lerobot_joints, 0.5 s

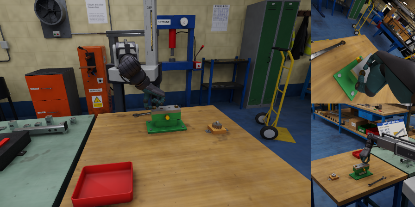R joints -19 87 180 35 -98 -104, 595 297 96, -1 -2 -100, -57 82 -1, 3, tips 18 29 105, 18 62 103, 7 33 70, -8 29 65, -17 31 56. Torso joints 709. Base. Camera 1295 414 394, -92 -15 -36, -15 99 -2
{"j1.pos": -19.1, "j2.pos": 87.3, "j3.pos": 180.0, "j4.pos": 35.1, "j5.pos": -97.7, "j6.pos": -103.6, "grip.pos": 3, "thumb_x.pos": 18.4, "thumb_y.pos": 29.3, "thumb_z.pos": 105.2, "index_x.pos": 18.5, "index_y.pos": 62.3, "index_z.pos": 103.2, "middle_x.pos": 6.8, "middle_y.pos": 32.6, "middle_z.pos": 69.7, "ring_x.pos": -8.1, "ring_y.pos": 28.6, "ring_z.pos": 64.9, "little_x.pos": -17.4, "little_y.pos": 31.3, "little_z.pos": 55.8, "t1.pos": 708.6, "forward.pos": 0.0, "left.pos": 0.0, "turn_left.pos": 0.0}

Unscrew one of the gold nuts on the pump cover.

{"j1.pos": -20.5, "j2.pos": 86.7, "j3.pos": 61.8, "j4.pos": 26.5, "j5.pos": -60.2, "j6.pos": -47.9, "grip.pos": 5, "thumb_x.pos": 18.1, "thumb_y.pos": 29.3, "thumb_z.pos": 104.1, "index_x.pos": 18.2, "index_y.pos": 64.8, "index_z.pos": 104.5, "middle_x.pos": 6.8, "middle_y.pos": 34.6, "middle_z.pos": 81.3, "ring_x.pos": -8.1, "ring_y.pos": 30.5, "ring_z.pos": 74.6, "little_x.pos": -17.5, "little_y.pos": 31.2, "little_z.pos": 62.9, "t1.pos": 708.7, "forward.pos": 0.1, "left.pos": -0.1, "turn_left.pos": 0.0}
